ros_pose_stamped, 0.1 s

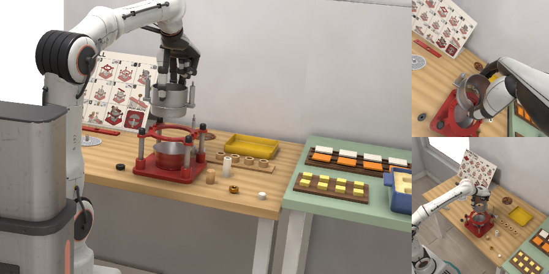R 604 -114 241, 1 0 -100, 99 -12 1, 104, tips 22 5 177, 33 130 178, 9 129 178, -15 60 80, -31 59 72. Base. Camera -944 -441 596, 95 13 -30, 16 -98 8
pose: {position: {x: 0.6037, y: -0.1138, z: 0.2413}, orientation: {x: 0.748, y: 0.663, z: 0.004, w: 0.001}}
gripper: {position: 0.1037}
thumb: {thumb_x: 0.0217, thumb_y: 0.0045, thumb_z: 0.1767}
index: {index_x: 0.0335, index_y: 0.1297, index_z: 0.1780}
middle: {middle_x: 0.0089, middle_y: 0.1294, middle_z: 0.1777}
ring: {ring_x: -0.0146, ring_y: 0.0604, ring_z: 0.0796}
little: {little_x: -0.0311, little_y: 0.0595, little_z: 0.0722}
base: {forward: 0.0000, left: 0.0000, turn_left: 0.000}

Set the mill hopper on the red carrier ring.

pose: {position: {x: 0.5744, y: -0.1339, z: 0.2261}, orientation: {x: 0.751, y: 0.660, z: -0.005, w: -0.003}}
gripper: {position: 0.0888}
thumb: {thumb_x: 0.0225, thumb_y: 0.0285, thumb_z: 0.1764}
index: {index_x: 0.0325, index_y: 0.1184, index_z: 0.1784}
middle: {middle_x: 0.0089, middle_y: 0.1170, middle_z: 0.1768}
ring: {ring_x: -0.0148, ring_y: 0.0608, ring_z: 0.0792}
little: {little_x: -0.0304, little_y: 0.0594, little_z: 0.0721}
